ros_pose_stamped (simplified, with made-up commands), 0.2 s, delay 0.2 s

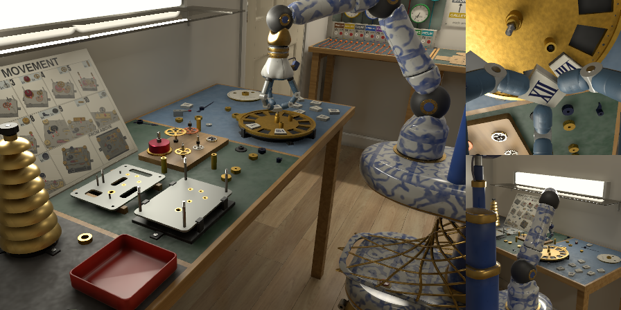R 450 281 871, -4 6 -100, -73 68 7, 29, tips 0 -22 131, 20 11 133, -20 11 133. Base. Camera -20 1407 1269, 43 -80 -41, -87 -48 2
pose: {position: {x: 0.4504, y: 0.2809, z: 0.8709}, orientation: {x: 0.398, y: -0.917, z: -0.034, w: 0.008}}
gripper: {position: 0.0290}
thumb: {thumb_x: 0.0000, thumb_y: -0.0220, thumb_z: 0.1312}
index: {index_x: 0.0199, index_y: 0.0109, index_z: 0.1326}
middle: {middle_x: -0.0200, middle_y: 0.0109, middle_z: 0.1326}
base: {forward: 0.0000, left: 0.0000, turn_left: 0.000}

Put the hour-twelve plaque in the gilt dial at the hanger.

pose: {position: {x: 0.5471, y: 0.2562, z: 0.8801}, orientation: {x: 0.355, y: -0.931, z: -0.051, w: 0.060}}
gripper: {position: 0.0142}
thumb: {thumb_x: 0.0000, thumb_y: -0.0164, thumb_z: 0.1284}
index: {index_x: 0.0069, index_y: 0.0066, index_z: 0.1254}
middle: {middle_x: -0.0061, middle_y: 0.0067, middle_z: 0.1246}
base: {forward: -0.0001, left: -0.0003, turn_left: 0.000}
